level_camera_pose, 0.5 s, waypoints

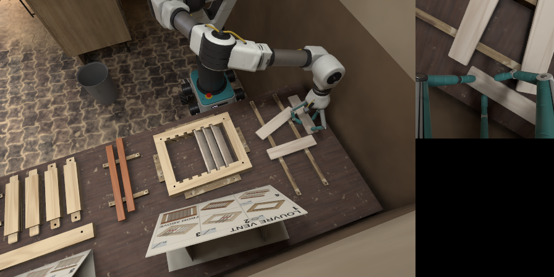R 370 936 515, 4 99 -14, -29 15 95, 48, tips 0 -30 180, 27 14 180, -27 15 180. Base. Camera 930, -5 89 44, 100 5 0
R592734379504599486471515595048t500500500i500500500m500500500 B500500500

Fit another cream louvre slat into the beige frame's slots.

R584720375502599485471515595032t500501499i495499498m505498498
